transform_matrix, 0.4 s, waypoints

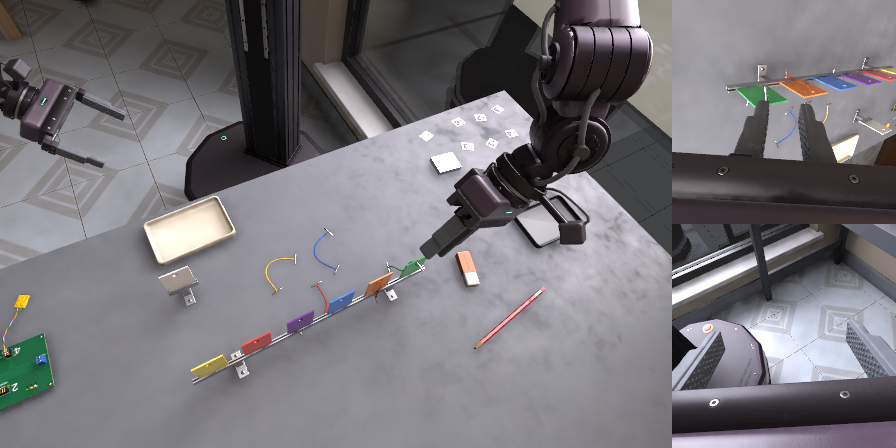R 410 -52 807, -30 80 -52, 93 36 1, 110. L 443 572 929, 43 -35 -83, 65 -52 55, 26. Camera 749 499 1410, -50 -12 -86, -38 92 9
right matrix: -0.193 0.934 -0.299 0.410 0.486 0.356 0.798 -0.052 0.852 0.009 -0.523 0.807; gripper: 0.110
left matrix: 0.628 0.648 0.431 0.443 0.778 -0.524 -0.347 0.572 0.001 0.553 -0.833 0.929; gripper: 0.026

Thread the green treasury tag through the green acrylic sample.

right matrix: -0.195 0.934 -0.299 0.410 0.485 0.356 0.799 -0.052 0.853 0.011 -0.522 0.807
left matrix: 0.629 0.648 0.430 0.455 0.778 -0.524 -0.347 0.578 0.000 0.553 -0.833 0.903
